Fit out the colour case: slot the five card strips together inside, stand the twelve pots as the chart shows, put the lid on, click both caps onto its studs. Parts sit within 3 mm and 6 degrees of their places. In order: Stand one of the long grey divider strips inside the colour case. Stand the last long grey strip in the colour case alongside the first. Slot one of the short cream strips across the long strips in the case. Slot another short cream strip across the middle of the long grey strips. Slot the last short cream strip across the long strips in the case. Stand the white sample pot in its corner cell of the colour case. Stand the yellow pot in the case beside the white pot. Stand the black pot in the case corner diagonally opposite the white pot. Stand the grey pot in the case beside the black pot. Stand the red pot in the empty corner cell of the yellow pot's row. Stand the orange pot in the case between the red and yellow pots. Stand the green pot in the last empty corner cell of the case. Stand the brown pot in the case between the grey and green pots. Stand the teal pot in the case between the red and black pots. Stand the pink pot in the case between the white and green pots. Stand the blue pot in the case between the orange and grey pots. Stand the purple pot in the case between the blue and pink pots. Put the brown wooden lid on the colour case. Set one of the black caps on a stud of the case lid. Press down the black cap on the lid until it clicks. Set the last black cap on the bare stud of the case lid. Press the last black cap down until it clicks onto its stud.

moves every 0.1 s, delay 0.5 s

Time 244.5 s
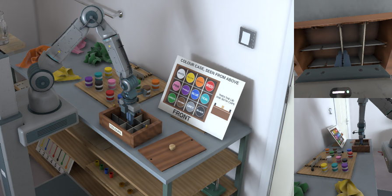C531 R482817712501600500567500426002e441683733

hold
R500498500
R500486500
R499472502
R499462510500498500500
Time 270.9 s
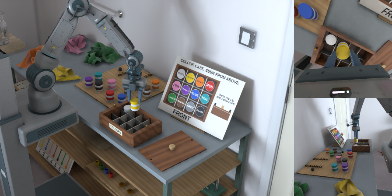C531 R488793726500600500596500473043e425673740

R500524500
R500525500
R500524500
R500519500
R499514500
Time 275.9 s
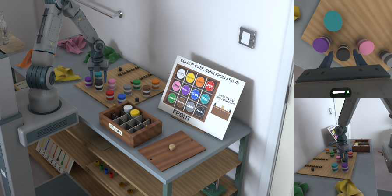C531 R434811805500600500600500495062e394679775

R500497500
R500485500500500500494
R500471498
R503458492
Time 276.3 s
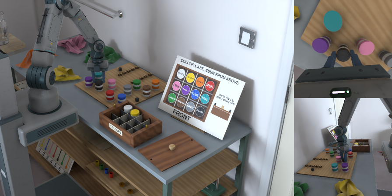C531 R434811806500600500600500495043e394680775

R508454483e488476468
R513461469e494478466
R518474458e502482467
R522487451e509488472
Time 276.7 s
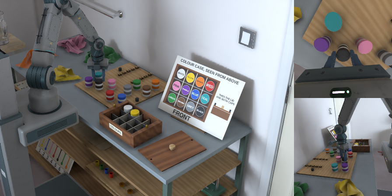C531 R434805805500600500600500495043e392676771

R523495448e511492477
R523499448
R523500448
R523500448
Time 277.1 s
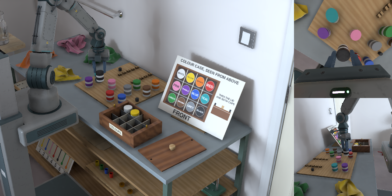C531 R439789794500600501600500495043e389667757

R523500448
R523500448
R522501447
R523500448
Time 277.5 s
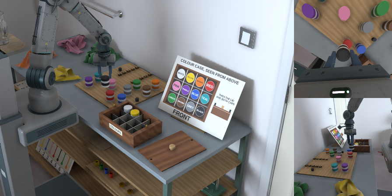C531 R449787772500600501600500495043e395664747

R523500448e518503492
R523500448e520505493
R523500448
R523499448500500500500
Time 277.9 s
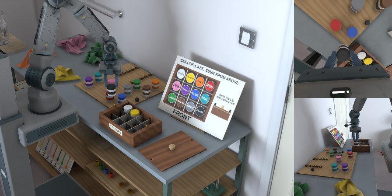C531 R459788749500600500600500495043e401663740

R523500448
R523500448
R523500448
R523501448e528513487
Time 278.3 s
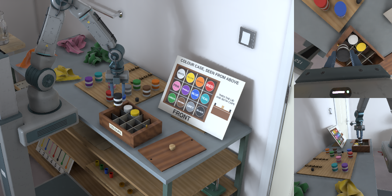C531 R468788730500600500600500495043e407664737

R522503451
R516510465
R509516481
R503512493
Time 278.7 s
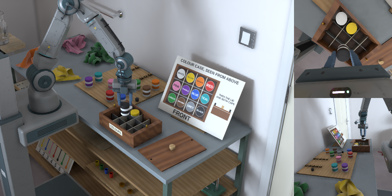C531 R478788708500600501600500495043e418667731

R501504499
hold
R500500500
R500501500
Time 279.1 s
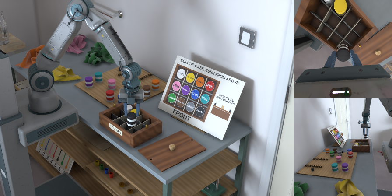C531 R486792689500600500600500495043e431674725

R500507500
R500515500
R500521500
R500524500
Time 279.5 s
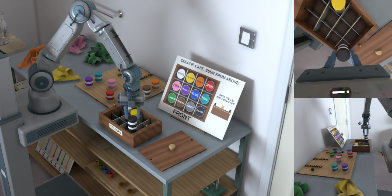C531 R486793689500600500600500495043e432674724

R499525499
R500524500
R500519500
R500513501
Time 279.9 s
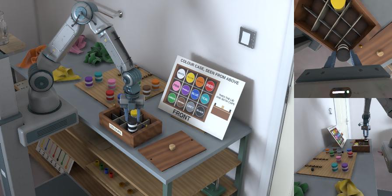C531 R486797689500600500600500495043e434676724

R499507500
hold
R500500500
hold
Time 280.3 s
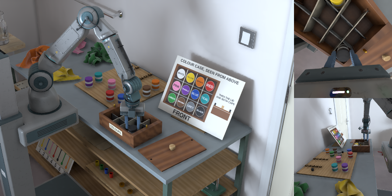C531 R486807689500600500600500495043e440680722

R500500500500500500510
R500500500500500500505
hold
hold
R500498500
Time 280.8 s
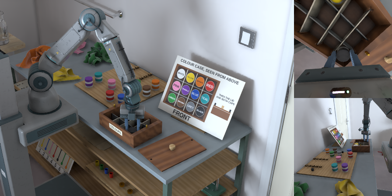C531 R486810689500600500600500495043e442682721

R500487501e493494507
R500476504
R498474521
R495479537500502500514
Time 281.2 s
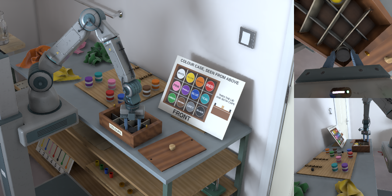C531 R486810689500600500600500495048e442682721

R495488549500503500500
R495495552500503501500
R495500553500503501500
R495500553500504500500e486499529
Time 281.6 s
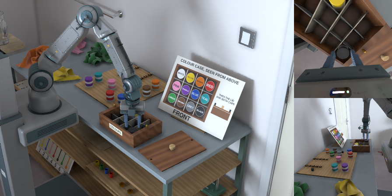C531 R486802692500600500600500495048e437678725

R494500553500504500500e486500529
R494500553500504500500e486501527
R495500552500503500500e486502526
R495500552500503500500
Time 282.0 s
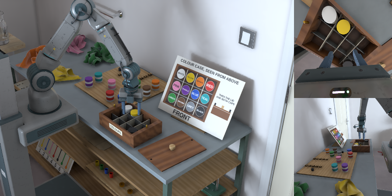C531 R484799714500600500600500491062e429675736

R495500553500503500500
R495500553500504500500
R495500553501504500500
R495500553501503500500
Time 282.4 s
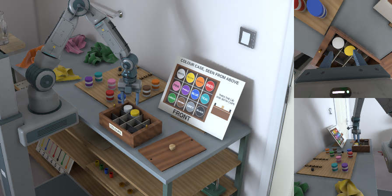C531 R481799733500600500599500485062e425675745

R495500553500503500500e487510526
R495500553500504500500e487512527
R495502552500504500500e489513525
R496504549e492514523
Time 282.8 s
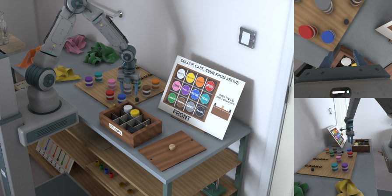C531 R479799756500600499598500480062e419676756

R496509537500501500500
R497512524
R499509511501501500500
hold
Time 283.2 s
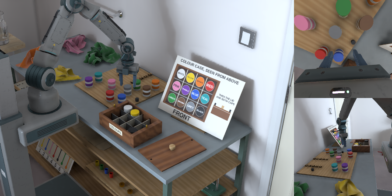C531 R477799779500600500597500475062e413680767

hold
hold
hold
hold
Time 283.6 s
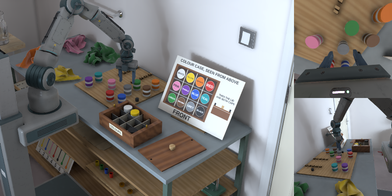C531 R475803793500600500596500473062e411686775

R501508499
R502516499
R502518499
R501514500
R500508500
hold
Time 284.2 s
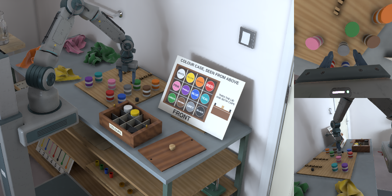C531 R475803793500600500596500473062e411686775

hold
R499499500500500500476
R500500500
R500500500
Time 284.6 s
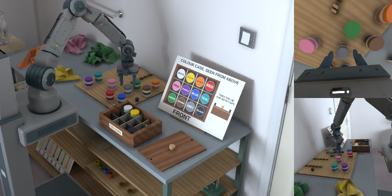C531 R476810793500600500596500473062e415690777

hold
R500498500
R500487500500500500494
R500474499
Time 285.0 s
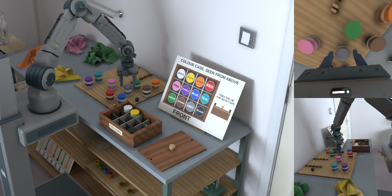C531 R476810793500600500596500473051e415690777

R500461493e484480488
R500455485
R500461472
R500472459
R501485451
